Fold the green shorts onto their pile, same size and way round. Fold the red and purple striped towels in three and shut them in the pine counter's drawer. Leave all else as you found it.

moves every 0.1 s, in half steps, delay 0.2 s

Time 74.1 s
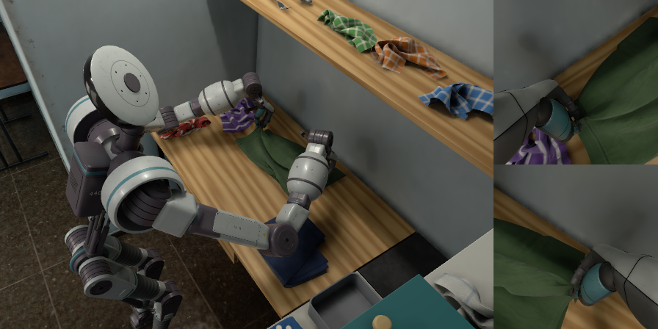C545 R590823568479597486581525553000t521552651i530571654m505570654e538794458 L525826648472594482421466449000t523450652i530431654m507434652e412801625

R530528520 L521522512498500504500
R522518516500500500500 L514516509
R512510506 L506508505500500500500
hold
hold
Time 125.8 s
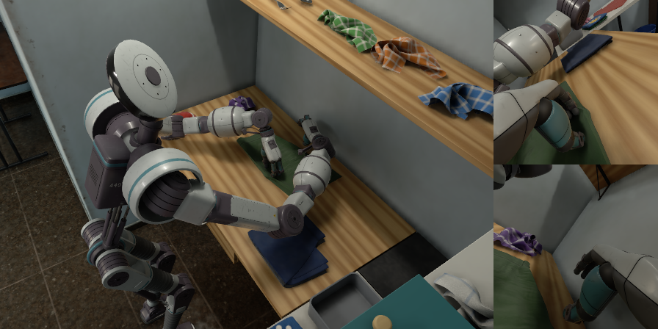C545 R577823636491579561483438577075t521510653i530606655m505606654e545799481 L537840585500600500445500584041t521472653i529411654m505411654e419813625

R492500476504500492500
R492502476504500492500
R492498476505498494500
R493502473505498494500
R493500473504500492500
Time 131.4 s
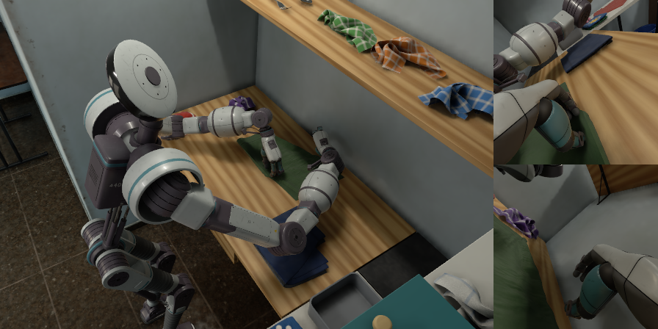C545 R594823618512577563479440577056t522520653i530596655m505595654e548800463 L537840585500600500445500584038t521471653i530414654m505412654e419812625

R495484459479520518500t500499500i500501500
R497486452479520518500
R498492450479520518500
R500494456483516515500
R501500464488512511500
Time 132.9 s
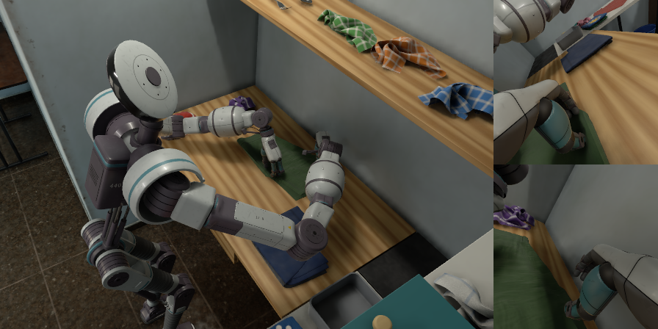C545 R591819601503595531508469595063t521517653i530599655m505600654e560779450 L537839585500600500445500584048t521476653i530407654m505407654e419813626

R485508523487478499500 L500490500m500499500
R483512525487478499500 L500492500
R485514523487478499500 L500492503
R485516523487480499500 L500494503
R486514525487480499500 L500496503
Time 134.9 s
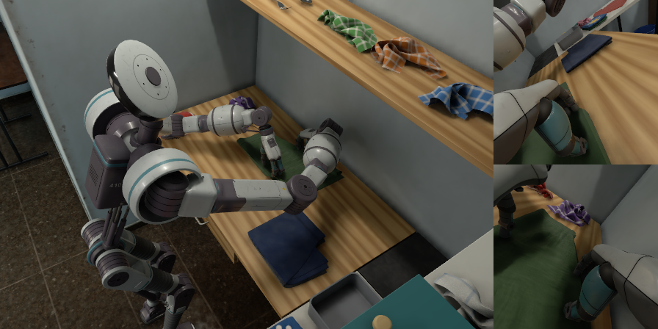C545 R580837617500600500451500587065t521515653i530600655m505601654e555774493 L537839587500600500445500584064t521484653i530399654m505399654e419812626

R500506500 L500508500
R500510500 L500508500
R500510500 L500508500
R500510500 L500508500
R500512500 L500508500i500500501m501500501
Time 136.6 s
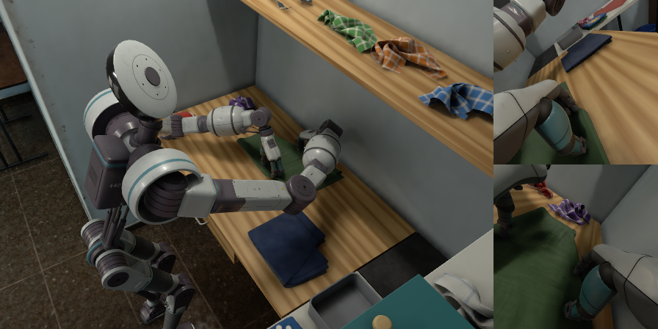C545 R580839617500600500451500587063t521516653i530600654m505599654e555775494 L537840587501600500445500584062t521484653i530401654m506400654e419812626

Rt502526495i499482497m501489498 Lt502476495i500516497m500511498
Rt501513497m500491499 L500508500t501488498i500509499
Rt500502500i500496500m500496500 Lt500498500i500504500m500503501
Rt499491503i500504502m500502501 L500506500t499508503i500496502m500499502
Rt498482504i500510503m500506502 Lt499516503i500491502m500495502
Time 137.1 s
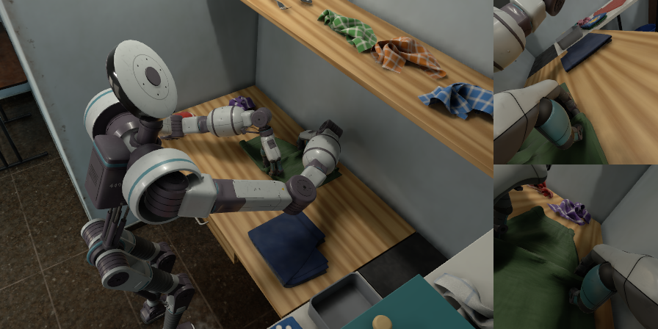C545 R580839618499600500451500587017t523545649i529580652m506586652e555775494 L537840587501600500445500584020t523457649i530419652m506413652e418813626

Rt498480503i500512502m500506501 Lt499517503i500489502m500494502
Rt499482503i501512502m500504501 Lt499515502i500489501m500494501
Rt499486501i501510501 Lt499511501i500491501m500495501
Rt500490501i501508501 L501510502t500508501i500493501m500495502
Rt500492500 Lt500506501
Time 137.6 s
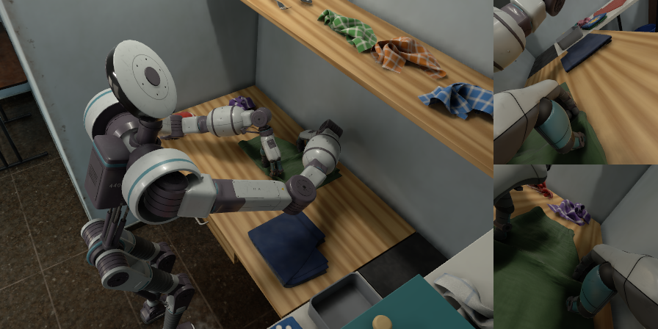C545 R580839617500600500451500587045t521526653i530590654m506592654e555775493 L537840587501600500445500584045t521475653i530409654m506409654e418813626

Rt500501500i500501500 Lt500498500i500502500m500502501
Rt501511499i500494499m500497499 L501510502500500503500t501488498i500505499m500502499
Rt501522497i499488498m500494499 Lt502478496i500512498m500505499
Rt502531493i499481496m500491497 Lt503471493i500517496m500508498
R500512500t502527493i500483496m500491498 Lt502475493i500517496m500509498
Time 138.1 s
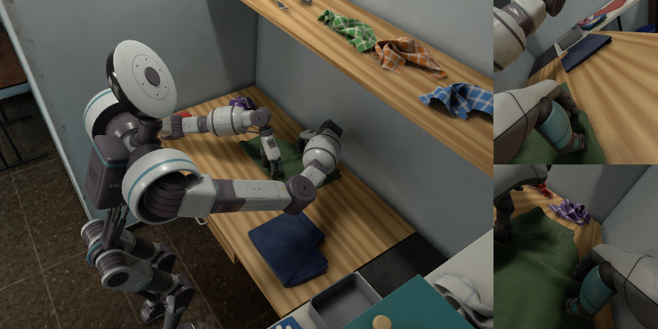C545 R580839617500600500451500587044t522526653i530591654m506591654e555775493 L537840587500600500445501584042t521473653i530410654m506409654e419813626

Rt501516496i500488498m500492499 Li500512498m500508499
Rt500502500i500496500m500496500 Lt500496500i500505500
R500510497t499496502i500499501m500499501 L500508500t499503502i500501500m500501501
Rt499495502i500500501m500500501 Lt499505503i500500501
R502512499t499493502i500501501m500500501 Lt499506502i500499501m500500501
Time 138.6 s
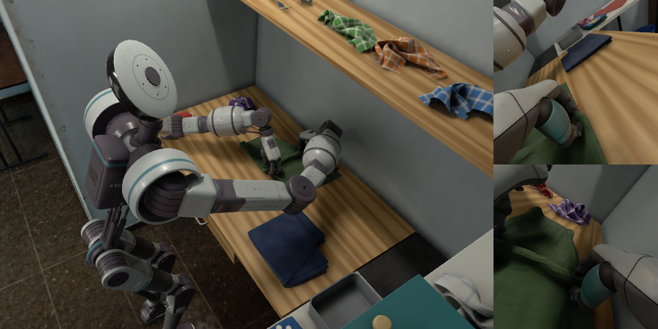C545 R580839618499600500451500587007t523550648i530576652m506579652e555775494 L537840587500600500445500584008t523450648i530424652m506419652e419813626

Rt499494502i500502501m500500501 Lt499505502i500498501
Rt499491502i500505501m500502501 Lt499507502i500495501m500498501
Rt499488503i500508502m500504501 Lt499511503i500493502m500497502
Rt499487503m500504501 Lt500511502i500492502m500496502
Rt499488502i501508502 Lt500510502i500493502m500496502
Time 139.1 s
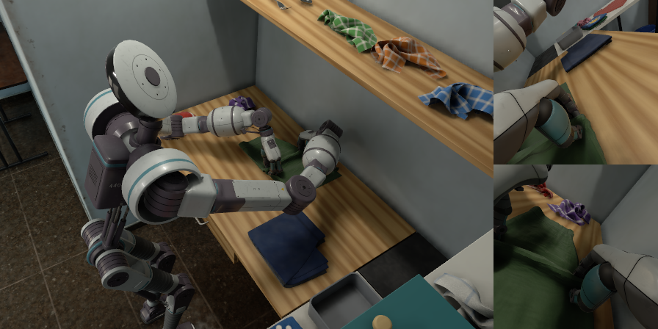C545 R580839617499600500451500587015t522543651i529577653m506581654e555775494 L537840587500600500445500584017t522458651i530423653m506419653e419813626

R502514499t500489502i501507502 Lt500508501i500493501m500496501
R502514499t500489502i501507502 Lt500507501m500496502
R502512499t500490502i500507502 Li500494501m500496501
Rt500499501i500501501m500499500 L501510502t501500500i500498501m500498501
Rt500508499i500496499m500497499 Lt501490499i500504500m500501500
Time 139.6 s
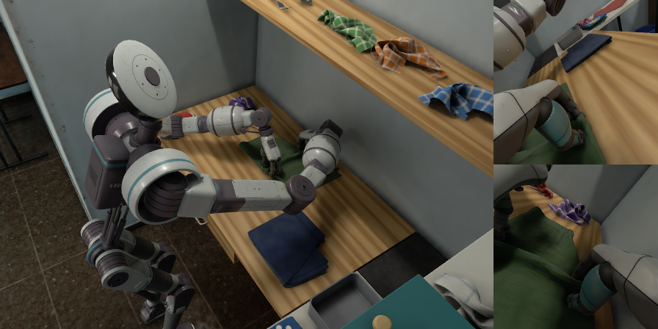C545 R580839617500600500451500587031t522532653i530583655m506584655e555775494 L537840587500600500445500584031t521468653i530417654m506417654e419812626

Rt501516497i500491498m500495499 L501510502t502481496i500510498m500505499
Rt501518495i500489497m500495498 Lt502473492i500516495m500508497
R500512500t502521494i499486496m500493498 Lt502475491i500516495m500509497
Rt502518494i499488496m500493498 Lt502484494
Rt502516494i500488496m500494498 Lt502485494i499512496m500506499
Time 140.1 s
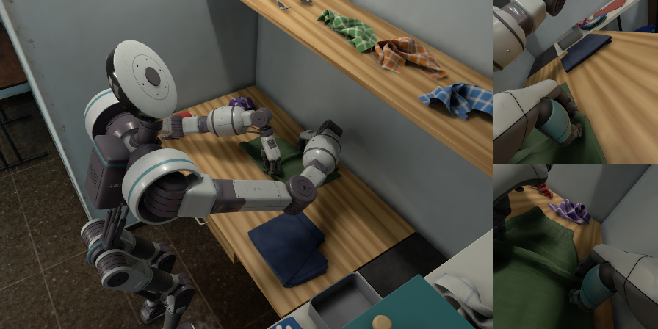C545 R580839617500600500451500587011t522546650i530575653m506579653e555775493 L537840587500600500445500584007t522451649i530425652m506422652e419813626

R502510499t502517494i500487496m500494499 Lt502484494i499513496m500506499
Rt502516494 Li500514496m501506499
Rt502515495 L498510501i500514496m501507498
R502512499t501511496i499490497m500496499 Lt502485495i500513496m501506498
R502514499t501506499i500493499m500498500 Lt501488496i500510497m500505499
Rt501513496i500489497m500495499 Lt502482493i500514495m500507498
Ri500488496m500495498 Lt502481493i500515495m500508498
R502512499t502520492i499484494m500492497 Lt502480492i499516494m500508497
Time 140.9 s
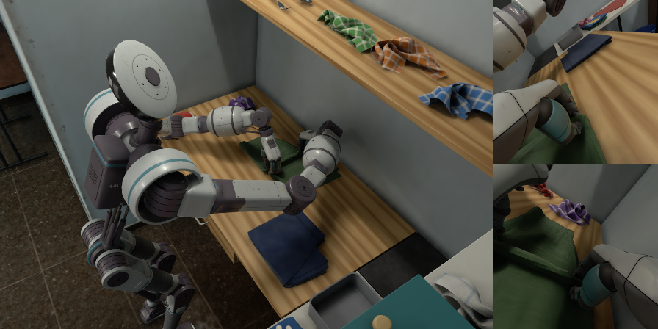C545 R580839617499600500451500587003t522549651i530572653m506573654e555775493 L537840587500600500445501584004t523450650i530426653m506425653e419813626

Rt502521491i499483494
Rt503522491m501492497 Li499517494m500508497
L501510502m501508497
Ri500482494
Rt503523490i500482493m500492496 Lt503479491m501508497
hold
Ri499482493 L500510503
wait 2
R503512500m501492497
Lm500508497
hold
R503510500t503524490 L500506503
R502504499 L500500503i500517494
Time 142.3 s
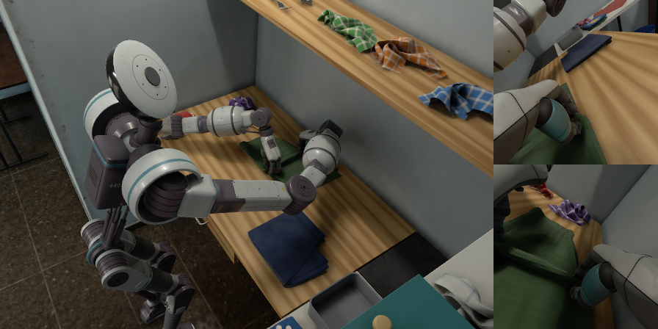C545 R580839617499600500451500587002t522549651i529572654m506571654e555775493 L537840587500600500445500584003t522450650i529426654m506426653e419813626

R502494499m500492496 L500492503
R502484499 L498482501m501508497
R500476500 L499476498t503478491i500518493
R499472498i500481492 L498472497
R499472498 L496472498m500508497
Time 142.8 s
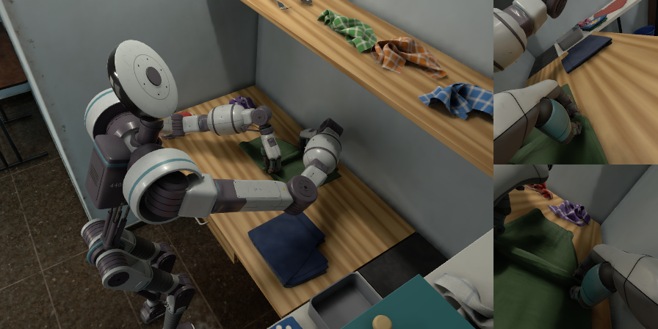C545 R580837617499600499451500587002t522549651i529572654m506571653e555774493 L537837587500600500445500584002t522450651i529427654m506428653e419812626

R499474498 L497474500
R497474500499500498500 L497474500
R497474500 L499472498
R499476498 L499476498t503477490
R500482497 L499482498
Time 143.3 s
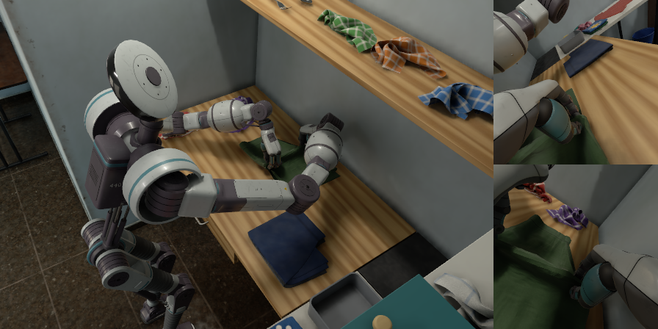C545 R579829617501600499451501587002t522549651i529572654m506571653e557772491 L536830587500600500445500584002t522450651i529427654m506428654e420810628

R500488500 L499488498
Lt503477491
hold
hold
Li500519493m501509496
Lt503477490
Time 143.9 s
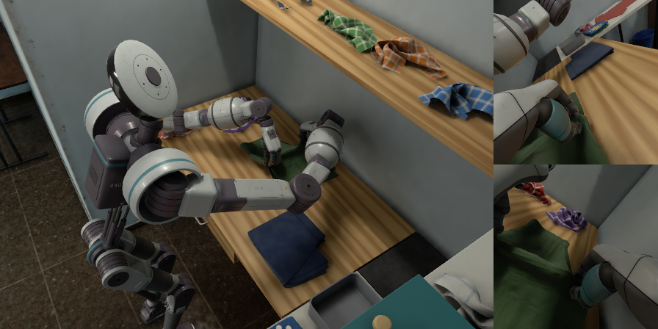C545 R579825617500600499451501587002t522549651i529572654m506571653e558770491 L536826586499600500445500584002t522449651i529426654m506428654e421808629

R500492500e502492496 L497492500
R499480498e507486492 L497480500t502476490
R498464497503502500500e509482489 L494464499
R496456495e511482487 L492452496i499520492
R498446494 L492444496
R495448494 L491448494
R499446496500502500500 L492444496
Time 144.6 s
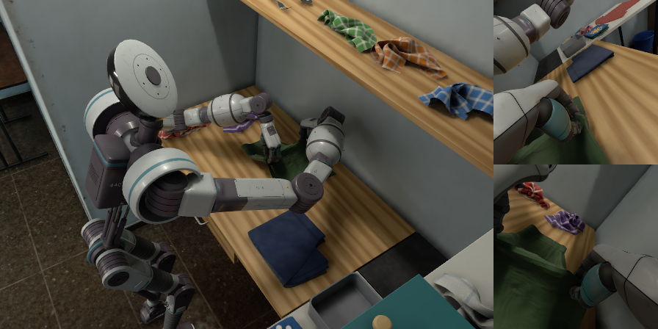C545 R579818616500600500452500588001t522549651i529572654m506571653e560766488 L535819586500600500445500584002t523449651i530426654m506428654e423806631

R496446495 L492444493
R495448494 L492448493500502500500
R497444492 L492446493
R498444494e509472491 L492444493
R496442495e507470490 L491442491
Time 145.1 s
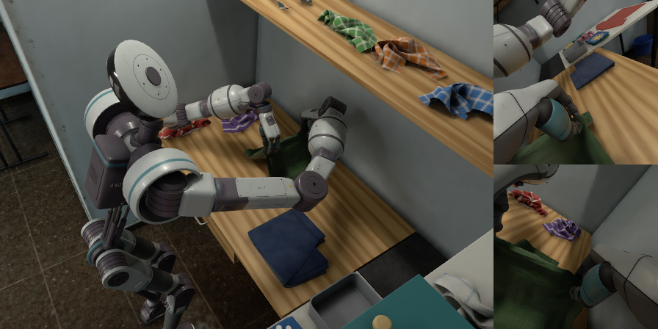C545 R578804614500600500453500588001t522549651i529572654m506571653e562761486 L533804585500600500446500584002t522450651i529426654m506428654e426801633

R495436494e507470492 L491438491
R495432494e505470494 L490434490
R494434495e505470494 L490436490
R494436492e506468495 L490438490
R494446492e505472494 L490446490
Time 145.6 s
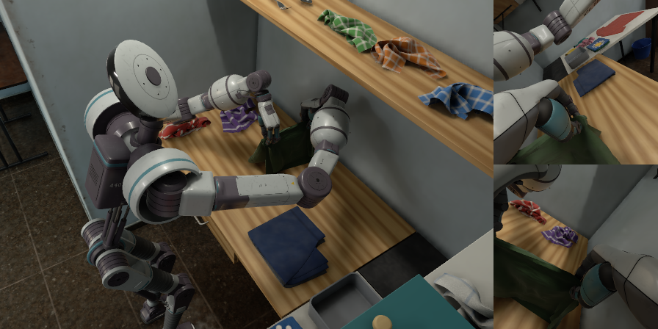C545 R576788612500600500453500588001t522549651i529572654m506571653e564753484 L531788583500600500446500584002t522450651i529426654m506428654e431794636

R494452492 L493452490
R493466488501506502500 L493466490500504500500
R495476486501510502500 L493476490500510500500
R501484477500514500500 L496484491500516500500e512480506
R506486471500518500500 L499486491500520500500e507466517
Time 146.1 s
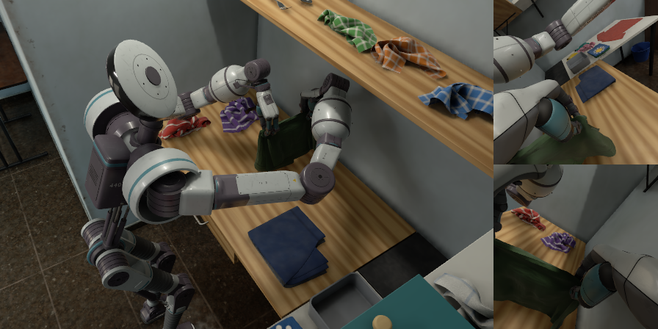C545 R574775610500600500454500589001t522550651i529571654m506570653e566747482 L529775581500600500447500585002t522450651i529426654m506428654e436788637

R513488461500522500500 L499488491500522500500e508466514
R516488454500522500500 L499490491500522503500
R521490447500522500500 L500492493500522503500
R525496442501520502500 L501494492500522500500e516484501
R524498448500518500500 L501496492500518500500e509474509
